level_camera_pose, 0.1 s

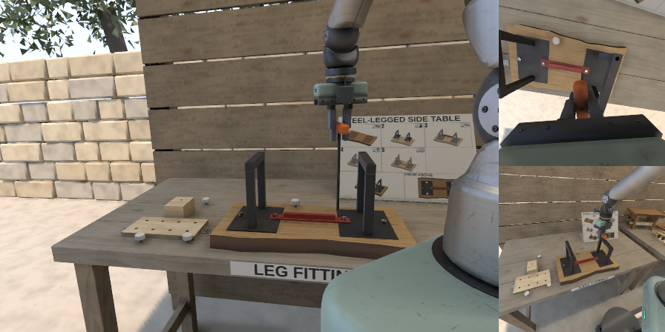R 208 102 735, 0 100 0, 100 0 5, 19. Camera 355, -1 22 98, 100 4 0
R552525434500600500600500505019

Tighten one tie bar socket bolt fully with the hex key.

R555527434500600500598500479000
